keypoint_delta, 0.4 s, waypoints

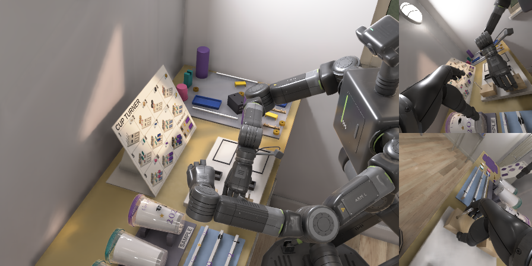R 198 1172 1088, 0 100 0, -31 0 -95, 46, tips 15 17 124, 21 78 125, 4 78 125, -13 78 121, -28 74 109. L 71 1005 984, -1 89 45, -2 45 -89, 96, tips 15 12 123, 21 -106 124, 4 -106 125, -13 -107 122, -28 -104 102. Base. Camera 2029, 3 63 77, 100 -6 0

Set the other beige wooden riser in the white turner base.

R500501501501500506498500495t500497500i500504500m500504500r500504500l500504500 L500500500500499500500500500 B500500500
